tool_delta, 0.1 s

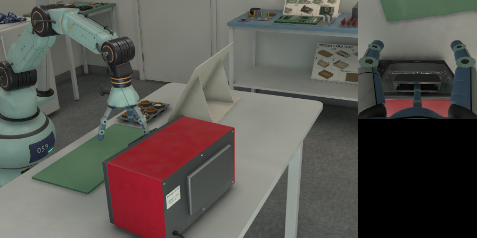R -189 580 1273, 0 100 0, 90 0 43, 142, tips 0 -82 146, 71 41 147, -71 41 146. Base. Camera 1520, -2 40 92, 100 5 0

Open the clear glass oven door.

R503498507500500500500t500500500i500500500m500500500 B500500500
